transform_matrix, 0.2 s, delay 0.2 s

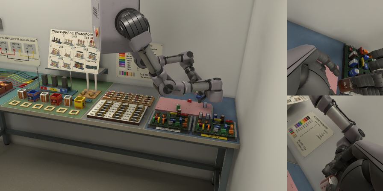R 526 29 155, 19 71 -68, -14 70 69, 16, tips 15 30 124, 22 61 125, 5 61 125, -12 43 55, -28 40 51. L 542 71 140, -46 -71 -54, -88 25 41, 21, tips 14 -22 124, 23 -72 125, 5 -43 74, -11 -40 66, -27 -38 59. Base. Camera -284 -1361 844, 29 86 -42, 95 -30 3
right matrix: -0.971 -0.144 0.188 0.526 0.033 0.705 0.709 0.029 -0.235 0.695 -0.680 0.155; gripper: 0.016; thumb: 0.015 0.030 0.124; index: 0.022 0.061 0.125; middle: 0.005 0.061 0.125; ring: -0.012 0.043 0.055; little: -0.028 0.040 0.051
left matrix: 0.158 -0.876 -0.455 0.542 -0.665 0.247 -0.705 0.071 0.730 0.414 -0.543 0.140; gripper: 0.021; thumb: 0.014 -0.022 0.124; index: 0.023 -0.072 0.125; middle: 0.005 -0.043 0.074; ring: -0.011 -0.040 0.066; little: -0.027 -0.038 0.059
base: 0.000 0.000 0.000

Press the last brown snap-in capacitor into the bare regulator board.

right matrix: -0.971 -0.145 0.189 0.527 0.033 0.704 0.709 0.029 -0.235 0.695 -0.679 0.156; gripper: 0.001; thumb: 0.021 0.069 0.104; index: 0.020 0.040 0.116; middle: 0.005 0.039 0.113; ring: -0.012 0.043 0.056; little: -0.027 0.040 0.051
left matrix: 0.153 -0.815 -0.559 0.562 -0.643 0.348 -0.683 0.122 0.751 0.464 -0.470 0.141; thumb: 0.015 -0.022 0.124; index: 0.022 -0.072 0.125
